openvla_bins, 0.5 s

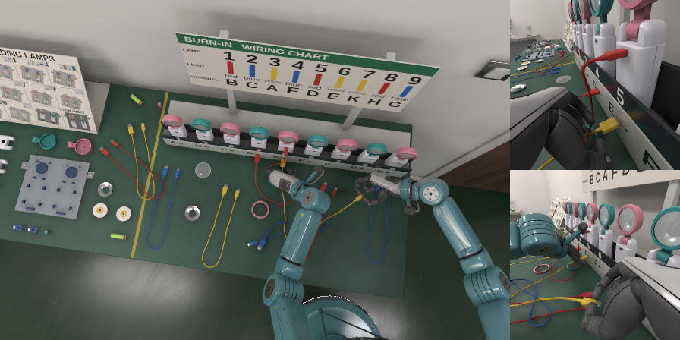R 327 84 1272, -56 53 64, -56 -81 18, 2, tips 18 34 106, 19 57 108, 7 45 66. L 91 -4 1373, 8 -34 94, 99 14 -3, 16, tips 17 -25 106, 17 -69 107, 6 -44 74. Base. Camera 1357, 1 -24 -97

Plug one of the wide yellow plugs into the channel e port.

128 128 128 128 128 128 0 128 128 128 128 128 128 128 128 128 129 129 128 128 128 128 22 129 124 128 129 134 128 128 128 128 128 128 128
